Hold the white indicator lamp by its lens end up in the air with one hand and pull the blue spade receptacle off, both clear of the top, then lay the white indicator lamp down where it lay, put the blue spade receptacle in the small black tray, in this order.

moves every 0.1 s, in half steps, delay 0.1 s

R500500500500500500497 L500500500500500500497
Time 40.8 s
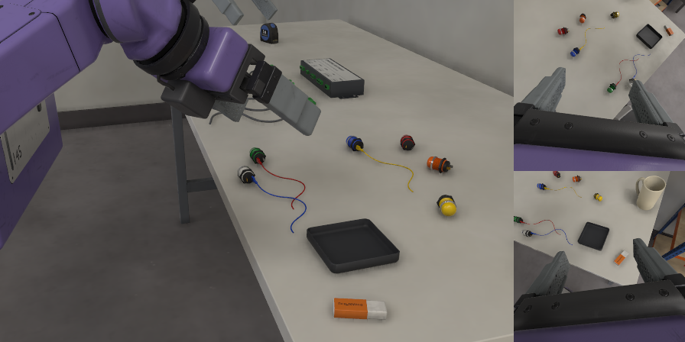C525 R502550387560564549570489429094e422547298 L495548521557567453440495420094e393553565

R501502502496500500500 L499506492503502501500
R500506504491498500491 L496518482505506502491
R500514509480496498500 L493540459513514505500
R500522515471496498492 L489564435521522508491
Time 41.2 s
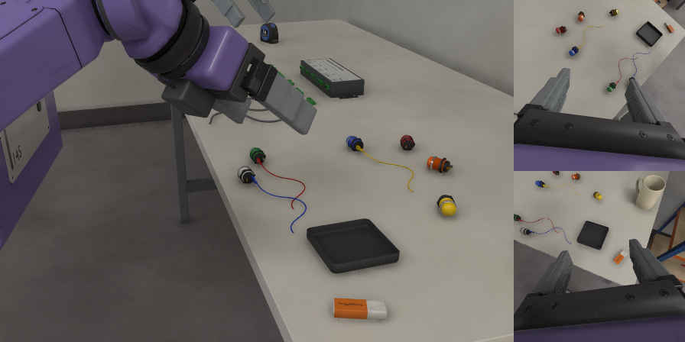C525 R502551388560565547570486430084e423546299 L495550519556568453439496421082e393552565

R500528520460494498500 L487584416526528510500
R499530522455494498493 L485592406529530511490
R499530522453494497500 L482596405530532513500
R499528522455494496492 L482594405530532513492
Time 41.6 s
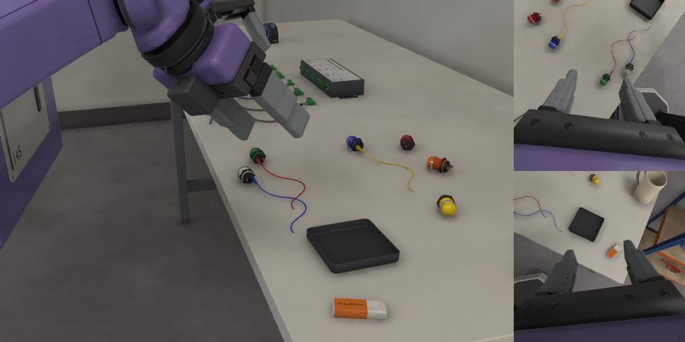C525 R502556391559574533572469438069e428537302 L493564505544578456427503432063e397549565

R499528522455492496500 L481596408530532513500
R501528522455492496492 L484596409530532513495
R501528522453492497500 L485600415529532511500
R501526522455494498500 L486602423527532512500
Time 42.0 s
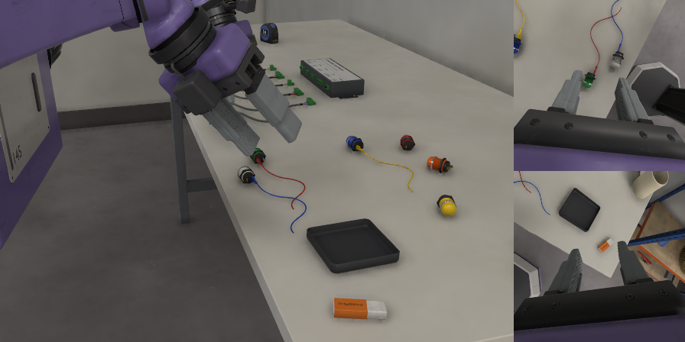C525 R502561395560579514574452452053e435523309 L490581488529589465415508448050e408540563

R500522520462494497500 L488592442524526509500
R498516516471496498500 L492572462516518506500
R499510507482498499500 L496544480510510502500
R497504503491498500497
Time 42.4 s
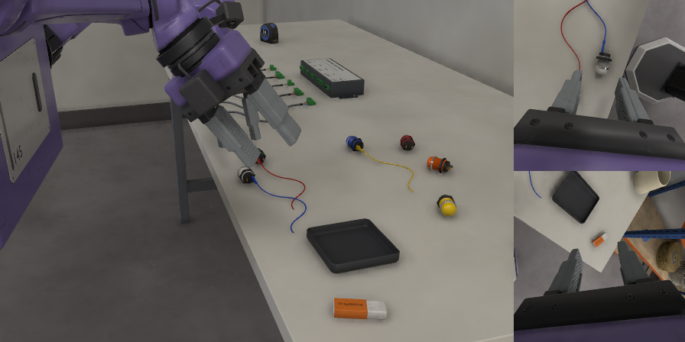C525 R502565398561579498574442467053e441512320 L488596479520594473408509463050e422533557

L498506496
R500500500500500500500
hold
hold
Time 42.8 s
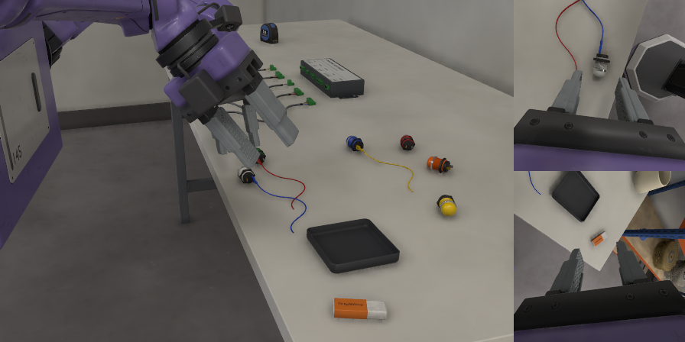C525 R502565398561579496574441468050e442510322 L488598478519595474407509464050e424533556

hold
L500502500
L501512497
L504526494500500500488
L507542490
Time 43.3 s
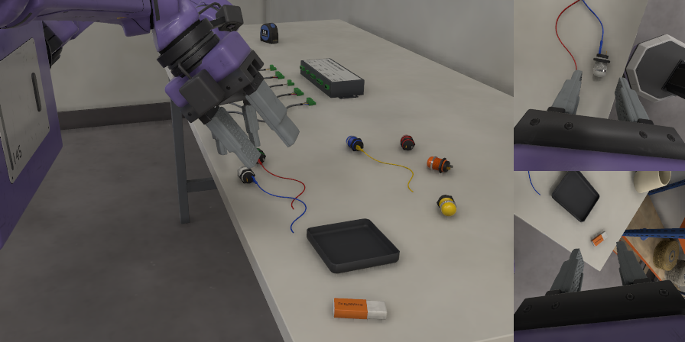C525 R502565398561579496574441468050e442510322 L488599478519595474407509464050e424533556

L510548487
L508544488
L507532490
L505518496
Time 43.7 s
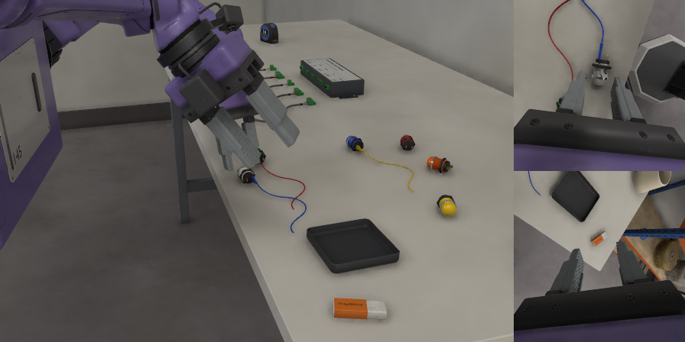C525 R502565398561579496574441468050e442510322 L489606476519595474407509464038e428534554

hold
L500502500
L500500500500500500462
hold
